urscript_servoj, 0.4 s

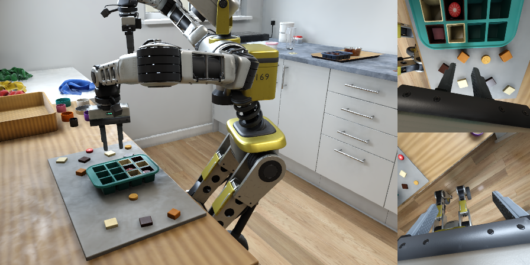R joints 140 48 -108 110 -53 98 -121, 353 -196 297, 0 0 -100, 0 -100 0, 110. L joints 106 43 -112 110 -83 76 -19, 412 169 74, 0 1 -100, 99 11 0, 33. Torso joints 340. Base. Camera 298 1092 480, -14 -91 -38, -99 16 -1
servoj([2.4405, 0.8359, -1.8936, 1.9136, -0.9274, 1.7125, -2.1132]) # right
rq_move(0) # right
servoj([1.8511, 0.7477, -1.9545, 1.9281, -1.4426, 1.3335, -0.3314]) # left
rq_move(179) # left
set_torso([0.340])
set_base([0.000, 0.000, 0.0000])

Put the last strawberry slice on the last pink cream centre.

servoj([1.7593, 0.4266, -1.9141, 1.5409, -1.3880, 1.3203, -0.5511]) # left
